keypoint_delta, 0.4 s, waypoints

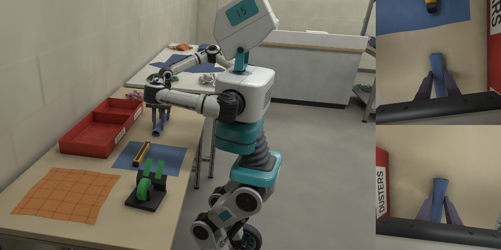R -100 742 1702, 0 100 0, 99 0 -17, 33. L -123 742 1564, 0 100 0, -99 0 17, 33. Base. Camera 770, 2 42 91, 100 -5 0

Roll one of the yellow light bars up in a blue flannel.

R499500500505500499496500501 L500501500505500499496500501 B500500500
